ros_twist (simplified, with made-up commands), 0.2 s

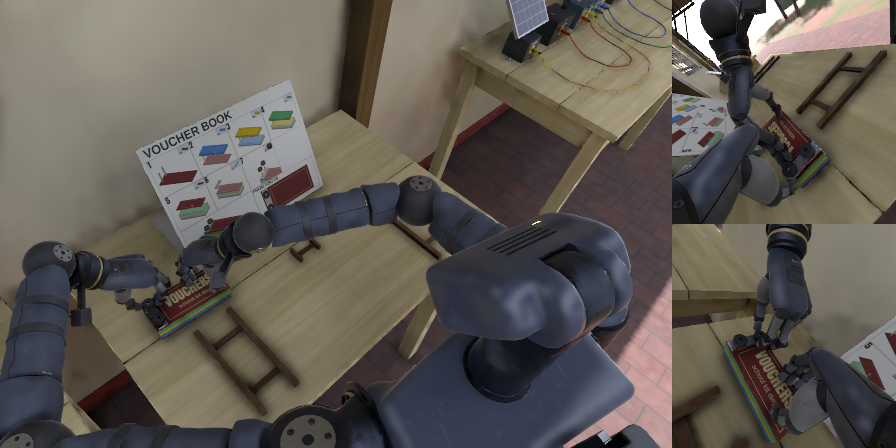R 522 233 55, -4 8 -100, 73 68 3, 35, tips 14 22 123, 21 72 125, 5 74 124, -12 75 122, -27 77 109. L 521 341 62, 2 -5 -100, -1 100 -5, 24, tips 14 -26 124, 22 -65 125, 7 -65 126, -9 -41 58, -21 -39 53. Base. Camera -34 313 928, 52 -37 -77, -47 -88 10

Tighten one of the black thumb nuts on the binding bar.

right_twist: {linear: {x: 0.000, y: 0.000, z: 0.000}, angular: {x: 0.00, y: 0.00, z: 0.00}}
right_gripper: {position: 0.037}
right_thumb: {thumb_x: 0.000, thumb_y: -0.005, thumb_z: 0.000}
right_index: {index_x: 0.000, index_y: 0.000, index_z: 0.000}
right_middle: {middle_x: 0.000, middle_y: 0.000, middle_z: 0.000}
right_ring: {ring_x: 0.000, ring_y: 0.000, ring_z: 0.000}
right_little: {little_x: 0.000, little_y: 0.000, little_z: 0.000}
left_twist: {linear: {x: 0.002, y: 0.004, z: 0.001}, angular: {x: 0.01, y: 0.08, z: 1.29}}
left_gripper: {position: 0.030}
left_thumb: {thumb_x: -0.001, thumb_y: -0.005, thumb_z: 0.000}
left_index: {index_x: 0.000, index_y: 0.000, index_z: 0.000}
left_middle: {middle_x: 0.000, middle_y: 0.000, middle_z: 0.000}
left_ring: {ring_x: 0.000, ring_y: 0.005, ring_z: 0.007}
left_little: {little_x: -0.005, little_y: 0.000, little_z: 0.005}
cmd_vel: {linear: {x: 0.000, y: 0.000}, angular: {z: 0.00}}
